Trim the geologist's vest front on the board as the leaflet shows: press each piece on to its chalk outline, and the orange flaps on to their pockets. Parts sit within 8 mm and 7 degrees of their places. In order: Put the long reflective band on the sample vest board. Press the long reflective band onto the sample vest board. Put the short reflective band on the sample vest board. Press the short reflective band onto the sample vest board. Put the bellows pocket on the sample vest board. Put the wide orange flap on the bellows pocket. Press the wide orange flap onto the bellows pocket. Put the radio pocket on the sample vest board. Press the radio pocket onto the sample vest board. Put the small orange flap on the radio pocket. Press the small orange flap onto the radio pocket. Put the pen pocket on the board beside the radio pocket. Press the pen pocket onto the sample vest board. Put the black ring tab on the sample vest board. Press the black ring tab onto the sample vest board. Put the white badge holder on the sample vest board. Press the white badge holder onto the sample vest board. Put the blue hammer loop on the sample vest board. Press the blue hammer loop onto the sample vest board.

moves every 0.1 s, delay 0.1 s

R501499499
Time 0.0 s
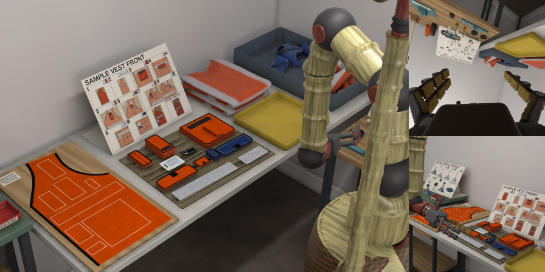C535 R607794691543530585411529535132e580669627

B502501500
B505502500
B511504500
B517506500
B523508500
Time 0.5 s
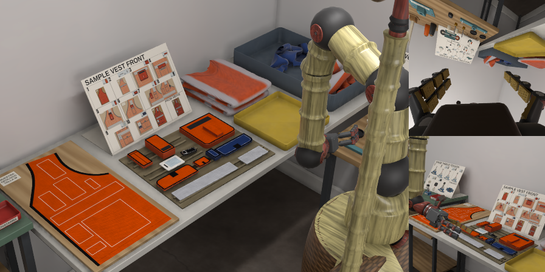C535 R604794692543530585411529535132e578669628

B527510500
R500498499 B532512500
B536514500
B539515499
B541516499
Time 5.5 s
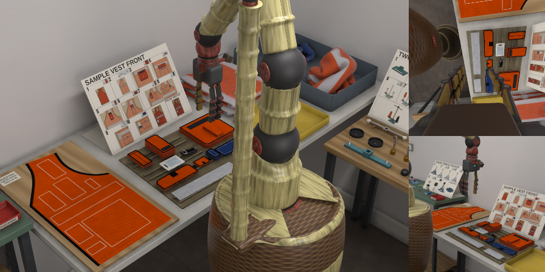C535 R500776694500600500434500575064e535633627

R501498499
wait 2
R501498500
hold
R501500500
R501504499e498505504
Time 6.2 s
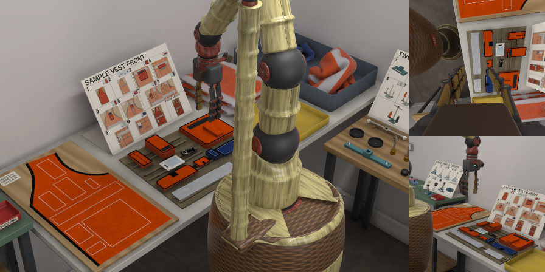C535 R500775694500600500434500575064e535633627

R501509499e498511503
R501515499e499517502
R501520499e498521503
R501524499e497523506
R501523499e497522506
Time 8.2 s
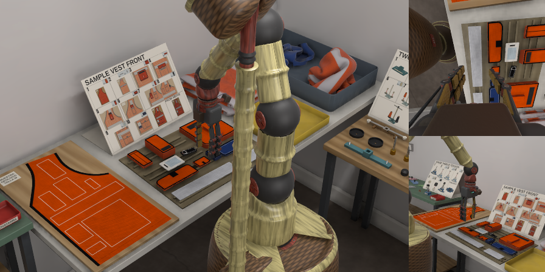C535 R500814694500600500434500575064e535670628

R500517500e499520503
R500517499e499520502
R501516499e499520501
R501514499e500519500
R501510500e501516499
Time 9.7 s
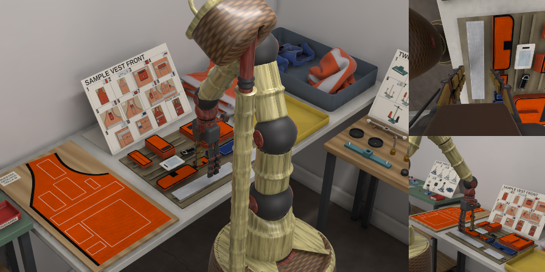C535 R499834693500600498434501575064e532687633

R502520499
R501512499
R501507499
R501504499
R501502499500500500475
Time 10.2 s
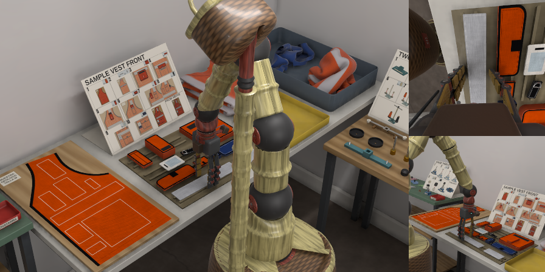C535 R500845693500600498434501575064e528690640

hold
hold
hold
hold
hold
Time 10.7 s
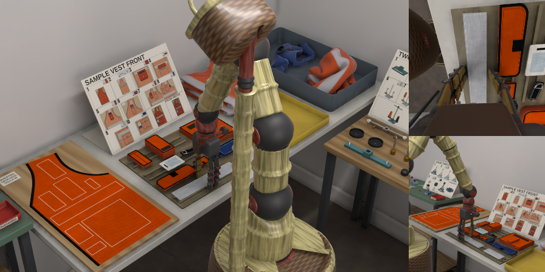C535 R500845693500600498434501575059e528691641

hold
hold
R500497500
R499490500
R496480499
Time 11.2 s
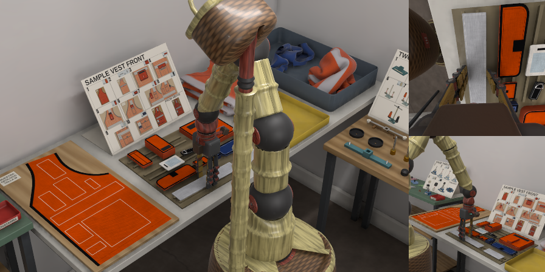C535 R500845693500600498434502575049e528691641

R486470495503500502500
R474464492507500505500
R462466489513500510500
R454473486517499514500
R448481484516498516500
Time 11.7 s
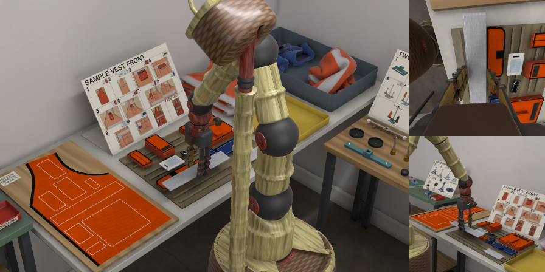C535 R489832691494599509434489574050e533685626

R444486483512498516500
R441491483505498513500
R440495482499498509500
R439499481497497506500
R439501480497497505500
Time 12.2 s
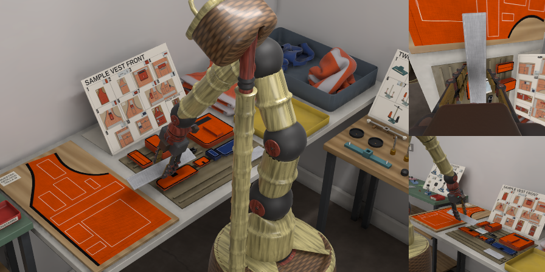C535 R461825682472593526438463569049e533685618

R439503479497497505500
R440505480496497504500
R442508480494497500500
R443510481491498494500
R447512482489498486500
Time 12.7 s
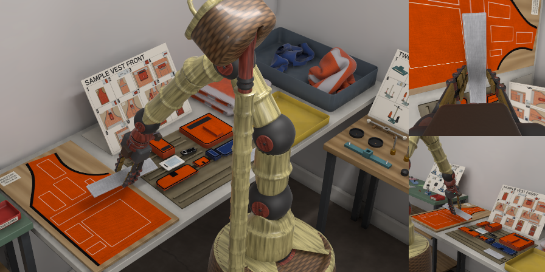C535 R429828672468593519436464568048e516689623

R452513483487498480500
R460514485488499481500
R467512488491499485500
R477509491495499492500
R485506494498500497500
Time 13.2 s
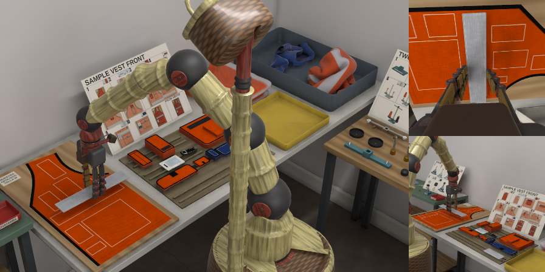C535 R405835664497600500429498570048e486703631

R494503497
R499500499500500500500
hold
hold
hold
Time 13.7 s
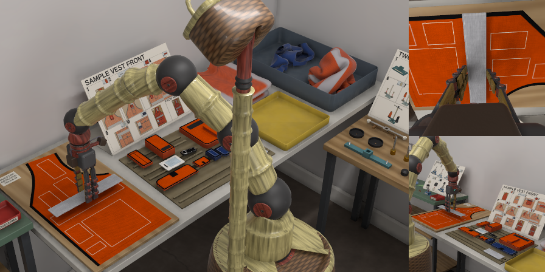C535 R401837663501600498429502570048e481706632

hold
hold
R502497500
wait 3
R502503502501500500500
R503509503
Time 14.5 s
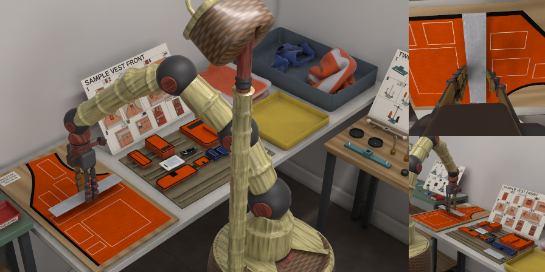C535 R401837663501600498429502570048e481706632

R503515502501500500500
R502516501
R502512500
R502507500
R502502500
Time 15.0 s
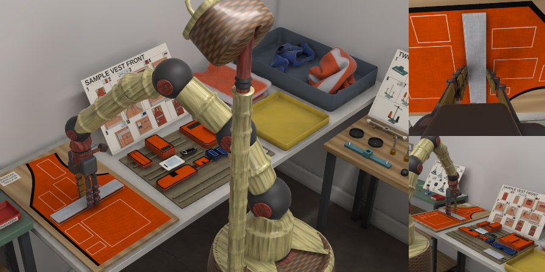C535 R402844664501600500429501570048e479709633

R501500500500500501510
R501499500
hold
hold
hold
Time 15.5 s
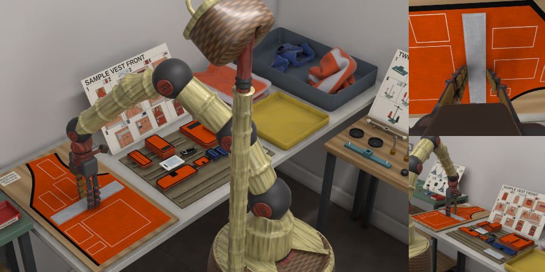C535 R402845664500600500429500570054e478709634

hold
R501498499
R501495499
R501491500
hold
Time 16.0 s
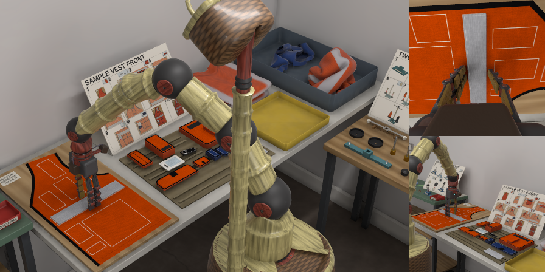C535 R402844664500600500429501570059e478709633

R501495500
hold
R501498500500500500469
hold
hold
hold
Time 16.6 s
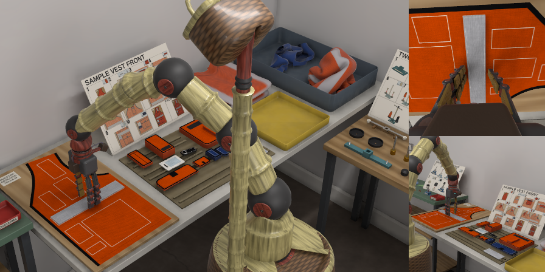C535 R402843664500600500429501570058e479709633

hold
hold
hold
hold
hold
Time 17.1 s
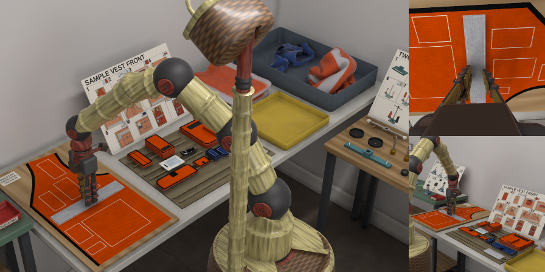C535 R402843664500600500429501570028e479709633

R501500500
hold
R502500500
hold
R502499500
R501499500
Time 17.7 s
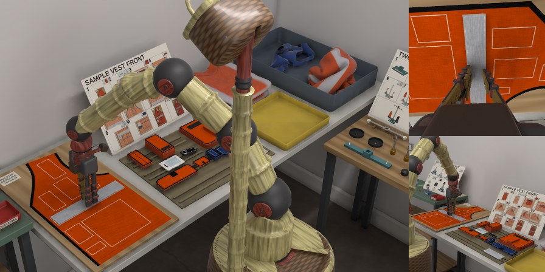C535 R402844664500600500429501570028e479709633

hold
R501499500
hold
R501499499
hold
hold
R501500500500500500500
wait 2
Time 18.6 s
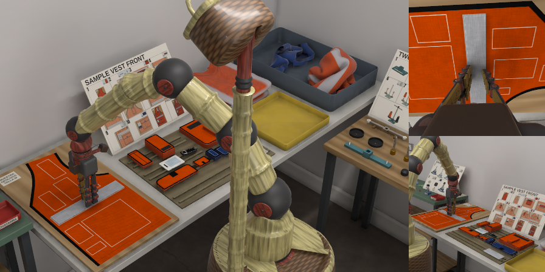C535 R402844664501600500429501570028e478709633

R501494500
R502488500
R508477503
R517470507501500501536
R531467515502500505500
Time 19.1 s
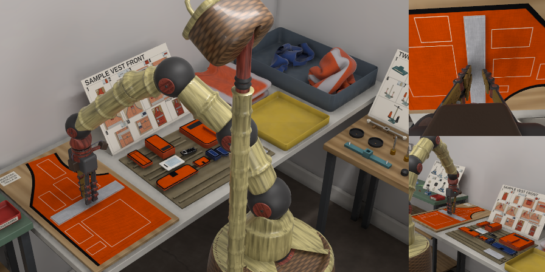C535 R403840664501600500429501570028e481707633

R545470521505500509500
R553476525508500514500
R554482526511501516500
R554488526512501515500e553478487
R554490527513501513500e547483487
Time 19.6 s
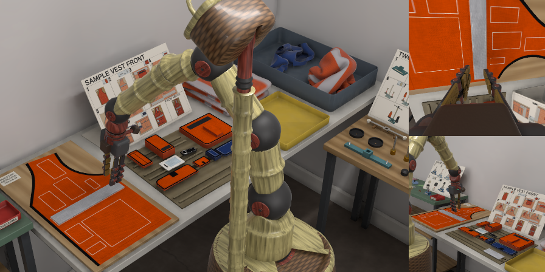C535 R427827676479597512432476569043e513690626

R556492528511501508500e539488490
R558494528508502502500e532492492
R558496528506502498500e525495495
R559497528504502495500e519497496
R560498529504502494500e516497497
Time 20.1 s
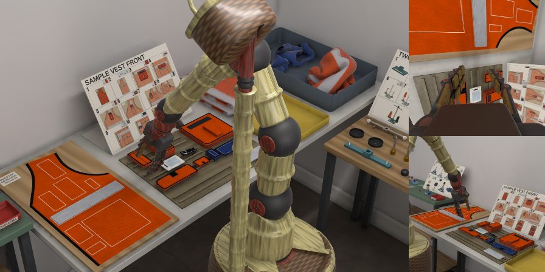C535 R453824689469591526436460565064e529685622

R560499529504502494500e514498499
R560501528504502494500e511499500
R560501528503503494500e509500502
R560502529503503493500e507500505
R560502529503503493500e506501508
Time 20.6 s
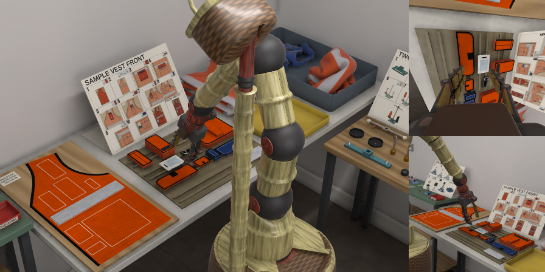C535 R482824703478592533435461565064e537684620

R561504529501502492500e504502512
R561505528498502492500e503503518
R560506527492502490500
R559507526486502490500
R558508526482502491500
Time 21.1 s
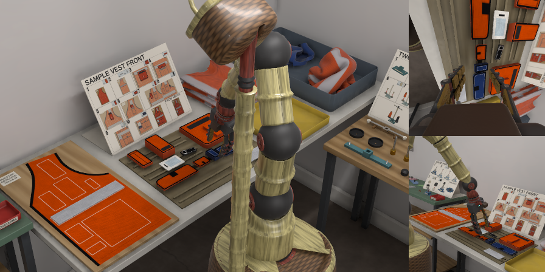C535 R512827717489595530432471568064e540685627

R556510525480501492500
R549509522484501494500
R540509517489501496500
R529507511494500498500
R519504507
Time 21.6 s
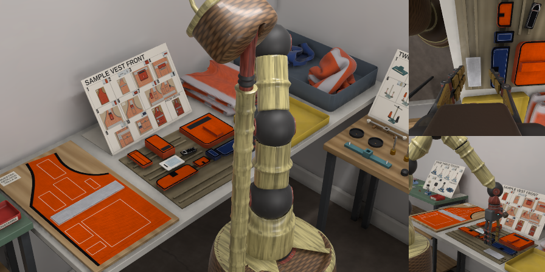C535 R538832729499600502432498573064e544691650

R509501504
hold
R500499499
R500499499
hold
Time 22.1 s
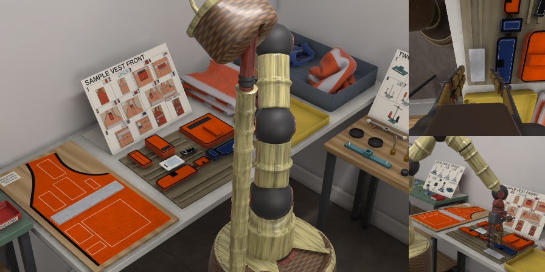C535 R543833731500600500431500573064e545693654

hold
hold
R499498498
hold
hold
hold
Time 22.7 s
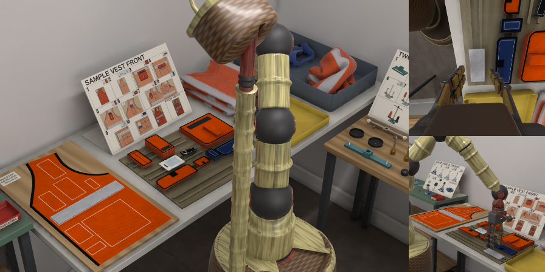C535 R543833731500600500431500573064e545693654

R498511499499501500500
R497523499498501500500
R498527499
R499519499
R500512497
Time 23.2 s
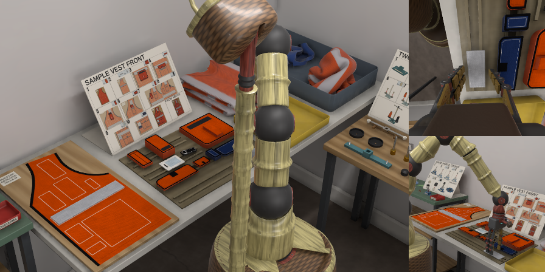C535 R542842732500600498432502573064e545696660

R500506498
R500503499
R500501499501500500475
hold
hold
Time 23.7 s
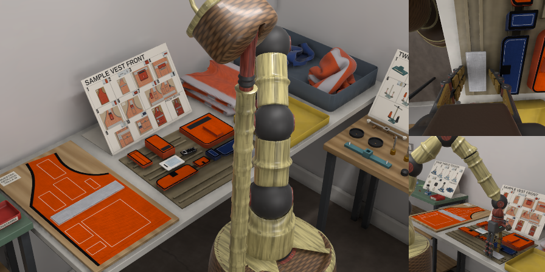C535 R542846731500600499432501573064e545698662

hold
hold
hold
hold
hold
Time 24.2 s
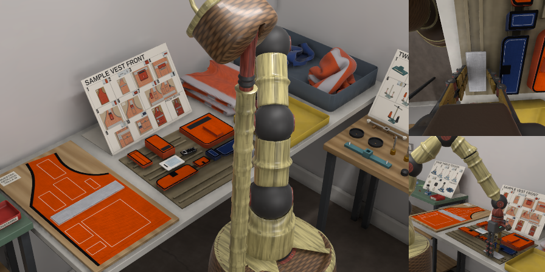C535 R542846731500600499432501573049e545698662

hold
hold
R500497499
R497489499
R492479498
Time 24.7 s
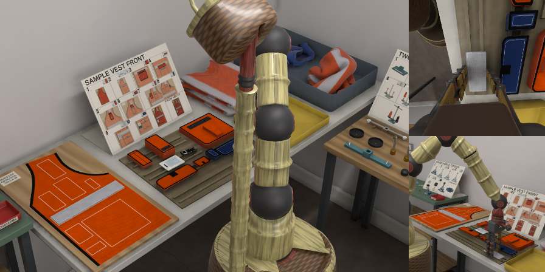C535 R542845731500600499432501573049e545698662

R478471497502503501500
R464468495504506501500
R450471494509509502500
R441477493513510505500
R438483492516512508500
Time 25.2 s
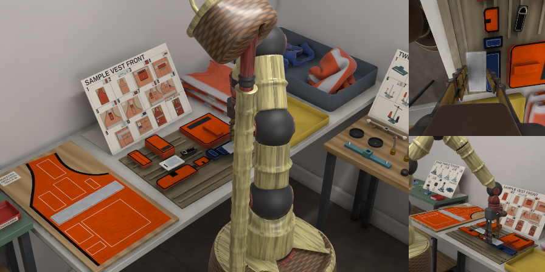C535 R525832730499600508440493579049e540691650

R437486493516513511500
R437489493514513514500
R436491493511514516500
R436494492505514515500
R435495492500515514500
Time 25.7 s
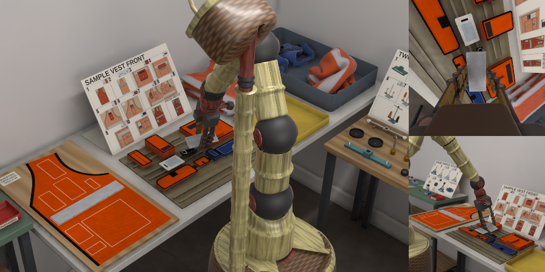C535 R492826726486593534465463586048e534688636

R434496492496515514500
R434497492494515513500
R435499492493516513500
R435500492493516512500
R435500491493516512500
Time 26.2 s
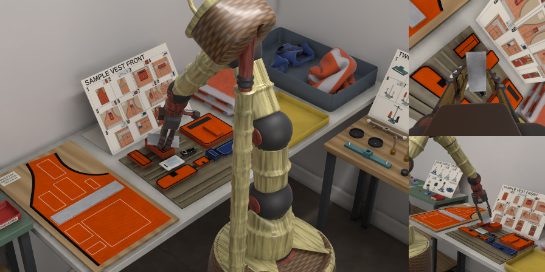C535 R455826722475591532502467595049e520691639

R435501491493516512500
R435502491492516512500
R436503492492516511500
R436503493492515510500
R436504492491515509500
